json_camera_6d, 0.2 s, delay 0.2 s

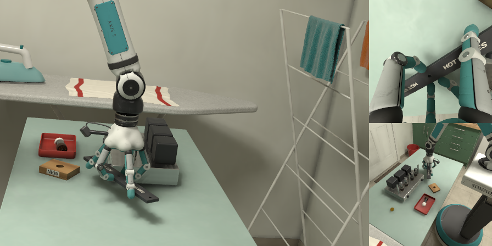R -167 143 1364, -14 95 28, 76 -8 64, 35, tips 0 -27 132, 99 -32 141, 14 21 133, -14 21 133, -100 -32 140. Camera 603, 14 -95 -28
{"arm": {"position": [-0.167, 0.143, 1.364], "rotation": [-0.635, -0.303, 0.711, 0.760, -0.078, 0.645], "gripper": 0.035, "thumb": [0.000, -0.027, 0.132], "index": [0.099, -0.032, 0.141], "middle": [0.014, 0.021, 0.133], "ring": [-0.014, 0.021, 0.133], "little": [-0.100, -0.032, 0.140]}}

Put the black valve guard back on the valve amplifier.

{"arm": {"position": [-0.155, 0.053, 1.360], "rotation": [-0.521, -0.310, 0.796, 0.843, -0.040, 0.536], "gripper": 0.021, "thumb": [0.000, -0.019, 0.128], "index": [0.099, -0.032, 0.141], "middle": [0.012, 0.013, 0.128], "ring": [-0.012, 0.014, 0.129], "little": [-0.100, -0.032, 0.140]}}
